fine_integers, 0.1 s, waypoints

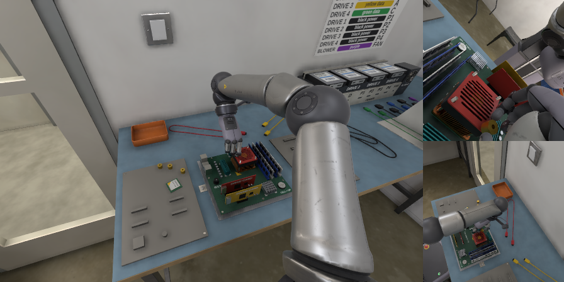R 451 -310 59, 0 -1 -100, -95 31 0, 10, tips 14 23 90, 15 56 92, 6 37 62, -8 34 55. Base. Head -30 42. Camera 124 -44 477, 64 -37 -67, -50 -87 0
45089,-30976,5884,18420,-25419,86,1009,1420,2345,8998,1456,5576,9182,557,3651,6217,-844,3397,5529,0,0,0,-5247,7324

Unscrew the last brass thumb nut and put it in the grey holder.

45219,-30979,5787,9788,-29805,52,1008,1409,2338,9001,1479,5581,9112,558,3667,6142,-844,3401,5446,63,53,-6,-5269,7324
